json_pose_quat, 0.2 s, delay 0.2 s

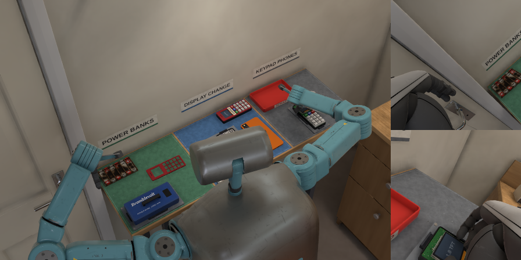R 463 -630 22, 26 -2 -97, -1 -100 2, 19, tips 17 23 107, 17 70 107, 6 44 74. L 413 299 324, 0 0 -100, -100 0 0, 96, tips 15 12 123, 21 -106 124, 4 -106 125. Base. Camera -582 491 1551, 58 -33 -74, -53 -84 -4
{"right": {"position": [0.463, -0.630, 0.022], "rotation": [0.010, 0.991, -0.002, 0.130], "gripper": 0.019, "thumb": [0.017, 0.023, 0.107], "index": [0.017, 0.070, 0.107], "middle": [0.006, 0.044, 0.074]}, "left": {"position": [0.413, 0.299, 0.324], "rotation": [0.000, 0.707, -0.707, 0.000], "gripper": 0.096, "thumb": [0.015, 0.012, 0.123], "index": [0.021, -0.106, 0.124], "middle": [0.004, -0.106, 0.125]}, "base": [0.000, 0.000, 0.000]}

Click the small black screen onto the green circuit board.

{"right": {"position": [0.463, -0.630, 0.020], "gripper": 0.015, "thumb": [0.017, 0.026, 0.105], "index": [0.017, 0.064, 0.106], "middle": [0.006, 0.044, 0.072]}, "left": {"position": [0.413, 0.299, 0.323]}}
